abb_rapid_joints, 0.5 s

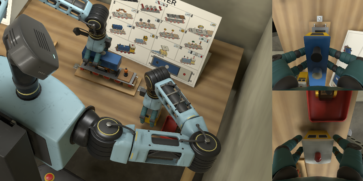R joints 74 67 -89 125 76 -82 -131, 382 -238 39, 0 0 -100, -99 -16 0, 78, tips 18 -47 131, 19 47 131, -19 47 131, -19 -47 131. L joints 114 18 -117 101 -69 69 83, 429 29 119, -1 0 -100, 99 17 -1, 35, tips 19 25 110, 19 -26 113, -19 -26 113, -19 25 112. Torso joints 676. Base. Camera -388 -540 1459, 48 24 -84, 52 -85 6
T_ROB_R: MoveAbsJ [73.7,67.3,-88.7,124.9,76.4,-82.4,-130.8], vmax, fine, tool0;
T_ROB_R: g_MoveTo 78.4;
T_ROB_R: Set_thumb [18.1,-47.3,131.1];
T_ROB_R: Set_index [18.6,47.2,131.2];
T_ROB_R: Set_middle [-18.6,46.8,130.8];
T_ROB_R: Set_ring [-18.6,-46.8,131.0];
T_ROB_L: MoveAbsJ [114.2,18.1,-116.7,100.8,-69.2,68.9,83.1], vmax, fine, tool0;
T_ROB_L: g_MoveTo 34.8;
T_ROB_L: Set_thumb [18.6,24.8,110.4];
T_ROB_L: Set_index [18.6,-26.2,112.9];
T_ROB_L: Set_middle [-18.6,-25.8,112.7];
T_ROB_L: Set_ring [-18.6,25.3,112.2];
Set_torso [675.9];
Set_base [0.0,0.0,0.0];

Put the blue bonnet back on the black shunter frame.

T_ROB_R: g_MoveTo 78.7;
T_ROB_R: Set_thumb [18.2,-47.5,131.0];
T_ROB_R: Set_index [18.6,47.5,131.1];
T_ROB_R: Set_middle [-18.6,47.2,130.7];
T_ROB_R: Set_ring [-18.6,-46.3,130.8];
T_ROB_L: MoveAbsJ [113.5,17.0,-116.8,98.7,-69.6,68.3,82.9], vmax, fine, tool0;
T_ROB_L: g_MoveTo 20.2;
T_ROB_L: Set_thumb [18.6,7.9,101.4];
T_ROB_L: Set_index [18.6,1.8,93.1];
T_ROB_L: Set_middle [-18.6,0.8,93.8];
T_ROB_L: Set_ring [-18.6,-0.7,94.2];
Set_base [0.2,0.0,0.0];
